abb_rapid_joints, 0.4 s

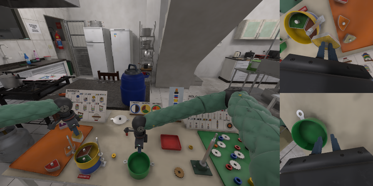R joints 89 43 -110 126 -104 74 12, 578 -115 90, 0 0 -100, 95 -30 0, 28. L joints 96 57 -105 117 88 -76 5, 695 259 194, 4 -5 -100, 82 57 0, 12. Torso joints 700. Base. Camera 153 -18 709, 87 -20 -46, -22 -98 0
T_ROB_R: MoveAbsJ [88.8,43.4,-109.6,125.9,-103.6,74.1,12.0], vmax, fine, tool0;
T_ROB_R: g_MoveTo 27.6;
T_ROB_L: MoveAbsJ [96.2,56.7,-104.6,116.9,87.7,-76.0,5.0], vmax, fine, tool0;
T_ROB_L: g_MoveTo 12.0;
Set_torso [699.9];
Set_base [0.0,0.0,0.0];

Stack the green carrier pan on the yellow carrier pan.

T_ROB_R: MoveAbsJ [88.8,43.3,-109.6,125.9,-103.4,74.2,12.0], vmax, fine, tool0;
T_ROB_L: MoveAbsJ [96.4,52.6,-103.8,124.8,88.2,-76.6,-2.3], vmax, fine, tool0;
T_ROB_L: g_MoveTo 0.1;
Set_torso [698.2];
